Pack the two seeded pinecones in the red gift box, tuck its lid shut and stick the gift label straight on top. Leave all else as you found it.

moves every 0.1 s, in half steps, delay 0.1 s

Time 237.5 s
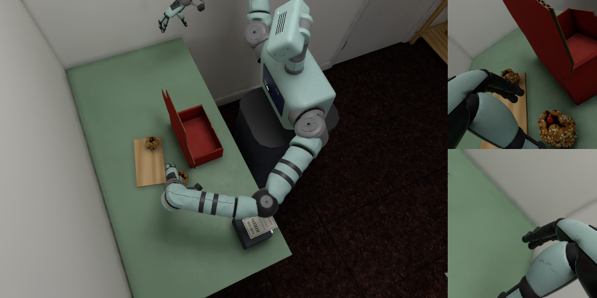C565 R464732495500600500406500466081t513490603i518589604m503590605e547687546 L472778348517596521548510413077t512506605i518416606m503416606e546736310

L506544520
L507548519
L508548514t500498500i500502500m500502500
L508542510t500492500i500508500m500508500
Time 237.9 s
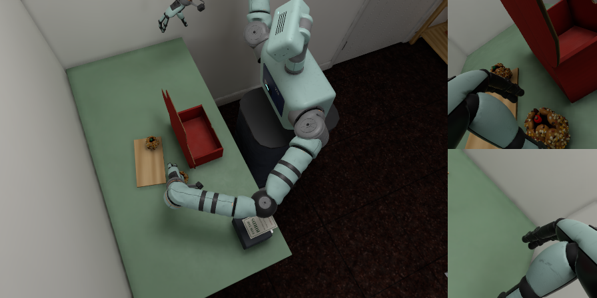C565 R464732495500600500406500466081t513490603i518589604m503590605e547687546 L473788352517596521549510413077t512506605i518416606m503416606e546743311

L507532507t500489500i500511500m500511500
L507522504t500489500i500510500m500511500
L505510503t500490500i500510500m500512500
Lt500489500i500510500m500512500
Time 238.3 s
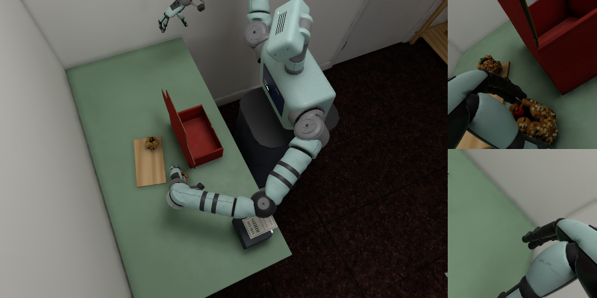C565 R464732495500600500406500466081t513490603i518589604m503590605e547687546 L474795353516596521549510413054t513494605i517428606m503427606e547746312

Lt500490500i500510500m500512500
L503498499t500500499i500500499m500500499
Lt500494499i500502499m500501499
Lt501488499i500505499m500502499
Lt501486499i500507499m500504499
